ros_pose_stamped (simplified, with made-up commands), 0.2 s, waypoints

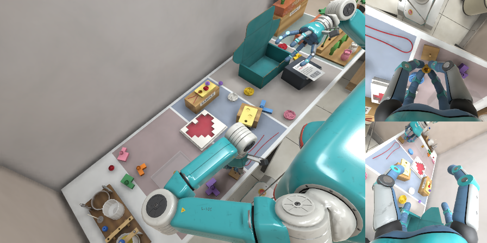R 373 -228 266, 20 90 -39, 96 -11 25, 108, tips 0 -61 123, 61 0 124, 0 61 124, -61 0 124. L 275 176 58, 3 -1 -100, -93 36 -3, 14, tips 0 15 123, 14 0 123, 0 -13 123, -14 0 123. Base. Camera 110 453 822, 48 -30 -82, -67 -74 -12
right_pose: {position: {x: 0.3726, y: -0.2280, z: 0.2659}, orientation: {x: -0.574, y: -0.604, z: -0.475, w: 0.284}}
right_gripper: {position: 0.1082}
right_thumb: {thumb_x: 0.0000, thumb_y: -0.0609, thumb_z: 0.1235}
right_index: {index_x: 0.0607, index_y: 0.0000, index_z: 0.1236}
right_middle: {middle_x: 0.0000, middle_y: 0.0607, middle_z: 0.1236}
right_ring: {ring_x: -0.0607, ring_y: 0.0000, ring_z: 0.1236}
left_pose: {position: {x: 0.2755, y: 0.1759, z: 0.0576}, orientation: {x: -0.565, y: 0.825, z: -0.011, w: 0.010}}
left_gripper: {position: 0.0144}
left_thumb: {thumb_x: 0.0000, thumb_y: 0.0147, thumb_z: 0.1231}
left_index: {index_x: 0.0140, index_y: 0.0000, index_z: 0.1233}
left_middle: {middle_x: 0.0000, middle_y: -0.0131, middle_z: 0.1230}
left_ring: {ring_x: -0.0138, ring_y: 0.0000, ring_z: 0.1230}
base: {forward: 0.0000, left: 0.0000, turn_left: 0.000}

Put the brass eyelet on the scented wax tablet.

right_pose: {position: {x: 0.3730, y: -0.2176, z: 0.2844}, orientation: {x: -0.600, y: -0.636, z: -0.426, w: 0.233}}
right_gripper: {position: 0.0940}
right_thumb: {thumb_x: 0.0000, thumb_y: -0.0553, thumb_z: 0.1234}
right_index: {index_x: 0.0501, index_y: 0.0000, index_z: 0.1236}
right_middle: {middle_x: 0.0000, middle_y: 0.0501, middle_z: 0.1236}
right_ring: {ring_x: -0.0501, ring_y: 0.0000, ring_z: 0.1236}
left_pose: {position: {x: 0.3060, y: 0.1643, z: 0.0851}, orientation: {x: -0.605, y: 0.795, z: -0.038, w: 0.024}}
left_gripper: {position: 0.0001}
left_thumb: {thumb_x: 0.0000, thumb_y: 0.0098, thumb_z: 0.1208}
left_index: {index_x: 0.0048, index_y: 0.0000, index_z: 0.1190}
left_middle: {middle_x: 0.0000, middle_y: -0.0055, middle_z: 0.1195}
left_ring: {ring_x: -0.0048, ring_y: 0.0000, ring_z: 0.1190}
